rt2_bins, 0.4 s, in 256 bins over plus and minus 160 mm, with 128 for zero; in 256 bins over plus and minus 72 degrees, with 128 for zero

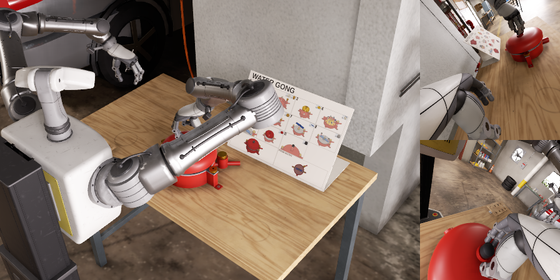R 511 -20 152, 1 -1 -100, -37 93 -1, 39, tips 14 22 134, 26 77 135, 6 78 135, -11 43 68. L 609 400 178, 0 0 -100, -49 87 0, 49, tips 13 -18 134, 25 -84 135, 7 -83 135, -11 -43 71. Base. Camera -487 -1056 1273, 57 54 -62, 66 -75 -3

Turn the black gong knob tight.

0 129 130 128 128 128 206 160 128 129 128 127 129 128 128 128 128 128 128 129 128 129 128 128 128 128 134 128 128 128 128 128 128 128 128 128 128 128 128 128 128 128
